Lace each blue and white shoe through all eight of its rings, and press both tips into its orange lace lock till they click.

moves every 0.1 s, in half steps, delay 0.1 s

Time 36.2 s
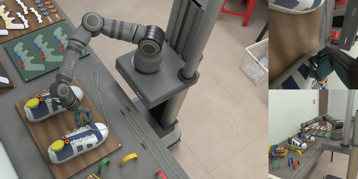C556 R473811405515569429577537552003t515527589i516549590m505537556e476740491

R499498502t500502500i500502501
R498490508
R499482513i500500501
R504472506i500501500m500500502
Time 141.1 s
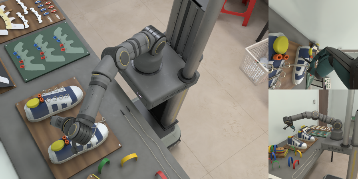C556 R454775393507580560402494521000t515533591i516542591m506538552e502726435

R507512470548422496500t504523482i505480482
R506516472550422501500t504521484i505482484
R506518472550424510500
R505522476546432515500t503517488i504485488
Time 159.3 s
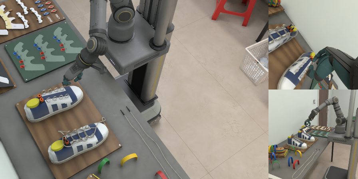C556 R459767434490598515416500445006t514526590i515553592m506537562e485690516

R545528499488584501500
R547530500490590502500
R547532500490588502500
R545532499490586502500
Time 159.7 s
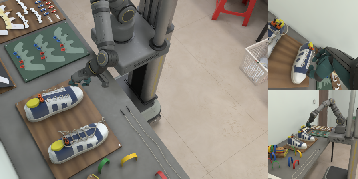C556 R468772434496599511400497495006t514526590i515553592m506537562e483694505

R545530499490584502500
R544530501490582502500
R544530501490582502500
R545532499493582501500
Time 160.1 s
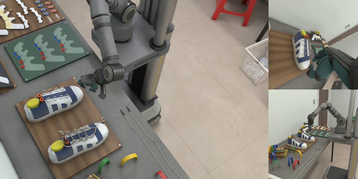C556 R476778433500600507410497544006t514526590i515553592m506537562e482702493

R543532498495582502500
R541532497497582501500
R541532497497582501500
R543532498497584501500
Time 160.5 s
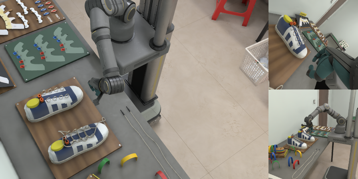C556 R483783433501600504437497577006t514526590i515553592m506537562e483710484

R543532498496584503500
R543532498496584503500
R543534498497582501500
R543536498497582501500
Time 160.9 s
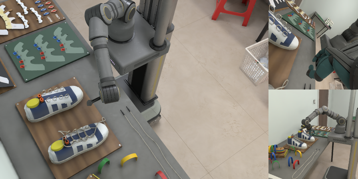C556 R491789432500600501488499599006t514526590i515553592m506537562e483717479

R546540497497584501500e470532497
R548542496497588501500e451540506
R550546497498594499500e431552514
R553550496498596499500e425556522
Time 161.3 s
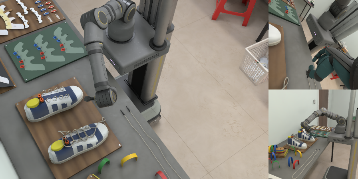C556 R500797431500600500538500593006t514526590i515553592m506537562e479722478

R553556496500594500500e426564527
R555562495498574499500e442566519
R553566496499550497500e459570512
R548570496499526497500e484564497
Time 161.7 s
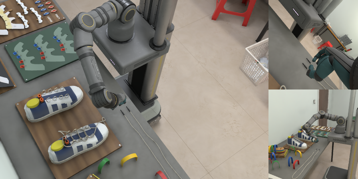C556 R509807431499600500578500562006t514526590i515553592m506537562e467732481

R540570499e500558487
R527550499
R513526501
hold
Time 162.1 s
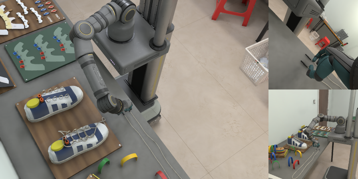C556 R515817430500600501583499556006t514526590i515553592m506537562e466742480

R499500502
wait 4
R500512500500502500500
R500526500
R500536500
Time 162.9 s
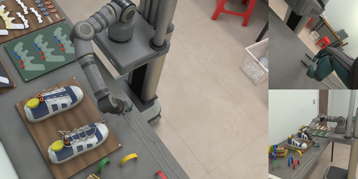C556 R516818430500600500583500556006t514526590i515553592m506537562e466743479

R500532500
R499526502
R500518500t500503500i500497500
R499510502t500505500i500495500
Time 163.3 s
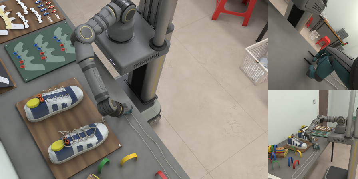C556 R516824430500600501583499555006t514526590i515553592m506537562e467746478

hold
Ri500495500
Rt500502500i500496500
Rt500502500i500496500
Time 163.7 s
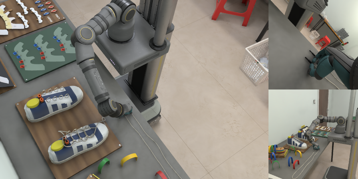C556 R516825430500600500583499555000t514531590i515548591m506537562e467747478

Rt500498500i500501500
Rt500500499i500499499
R497500501t501502498i501498498m500500497
R497490501
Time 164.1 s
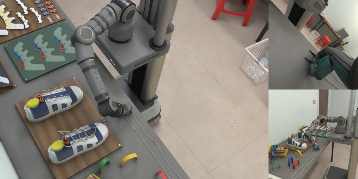C556 R516825430500600500583500555000t514531590i516546591m506537562e467747478

R497476501i500497499
R495456502498502499500m500500497
R485440504496502498500
R460418510493500497500t500503499m500500497
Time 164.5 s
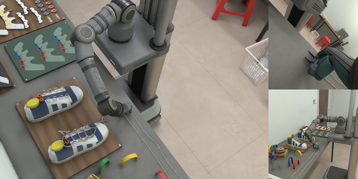C556 R516822430500600500583500555000t515531589i516545591m506537559e466745479

R433404520489500495500
R407400534487498494500m500500497
R390410546486500493500
R378434562486498498500i501497499
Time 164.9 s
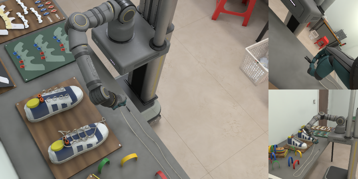C556 R507807432503600494584501555000t515531590i516545591m506537556e459736488

R369456571486498502500
R366476578488498507500
R365488576487498514500e473474604
R366496561485498522500e483478592
